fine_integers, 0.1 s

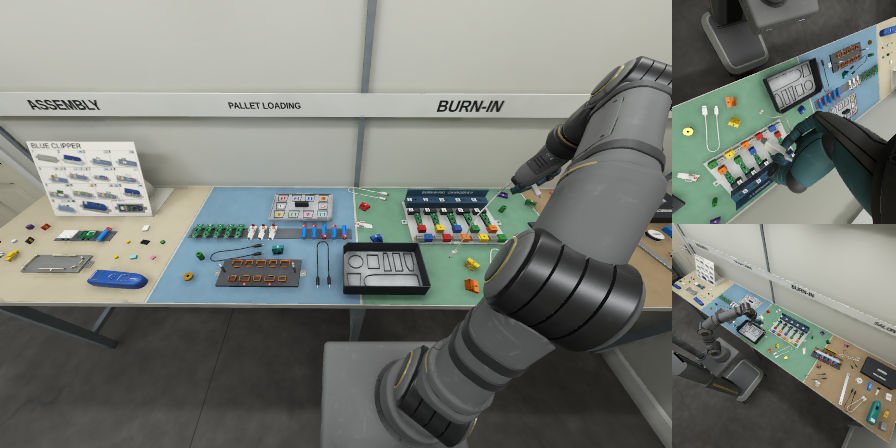R 407 -267 391, 39 -59 -71, 0 77 -64, 0, tips 16 29 91, 16 46 92, 6 38 53. Base. Head 0 48. Camera 18 158 698, 67 0 -74, 0 -100 0
40651,-26678,39073,-1905,25977,-9376,48,1579,2863,9070,1580,4581,9167,567,3760,5271,0,0,0,0,8392

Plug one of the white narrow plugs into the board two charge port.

40651,-26670,39079,-1904,25977,-9373,0,1695,4388,8196,1907,3103,8007,567,3763,5262,-2,3,-1,-6,8393
